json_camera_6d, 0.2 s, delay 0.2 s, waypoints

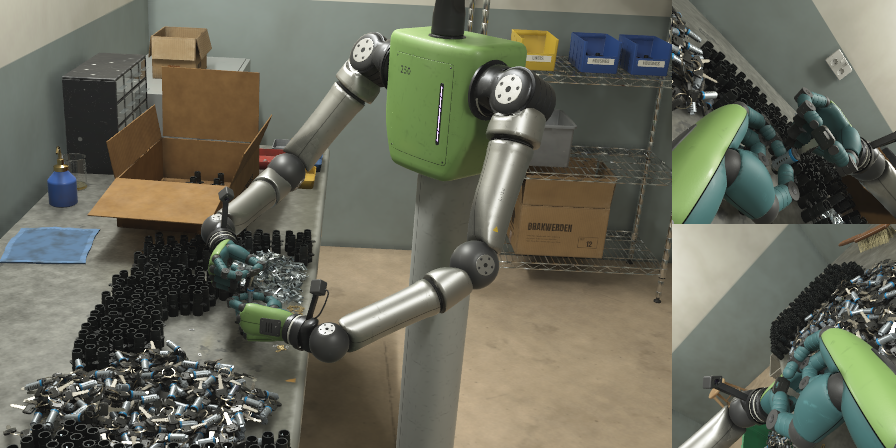R -158 99 1698, 79 37 -49, -59 25 -77, 8, tips 18 30 108, 18 61 107, 6 45 64, -10 42 57, -22 42 52. L -174 140 1731, -33 -35 88, 94 -5 34, 1, tips 17 -34 107, 19 -56 107, 7 -45 63, -10 -43 56, -22 -42 51. Camera 865, 4 -93 -36
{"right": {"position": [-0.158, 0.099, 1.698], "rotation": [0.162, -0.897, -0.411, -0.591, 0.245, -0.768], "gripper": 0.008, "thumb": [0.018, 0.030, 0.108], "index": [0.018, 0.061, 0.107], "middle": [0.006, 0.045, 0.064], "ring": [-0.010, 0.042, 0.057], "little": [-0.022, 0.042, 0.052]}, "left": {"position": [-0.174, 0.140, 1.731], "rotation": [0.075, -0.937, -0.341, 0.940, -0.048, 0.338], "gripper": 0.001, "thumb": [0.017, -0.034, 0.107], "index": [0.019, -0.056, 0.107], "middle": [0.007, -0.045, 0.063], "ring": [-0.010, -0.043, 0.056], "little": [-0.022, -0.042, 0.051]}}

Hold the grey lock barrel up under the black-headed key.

{"right": {"position": [-0.158, 0.103, 1.700], "rotation": [0.162, -0.894, -0.418, -0.597, 0.248, -0.763], "gripper": 0.004, "thumb": [0.017, 0.033, 0.105], "index": [0.019, 0.058, 0.105], "middle": [0.006, 0.045, 0.064], "ring": [-0.010, 0.042, 0.058], "little": [-0.021, 0.041, 0.052]}, "left": {"position": [-0.174, 0.141, 1.731], "rotation": [0.073, -0.938, -0.339, 0.940, -0.049, 0.337], "gripper": 0.001, "thumb": [0.018, -0.038, 0.104], "index": [0.019, -0.052, 0.105], "middle": [0.007, -0.045, 0.063], "ring": [-0.010, -0.043, 0.056], "little": [-0.022, -0.042, 0.051]}}
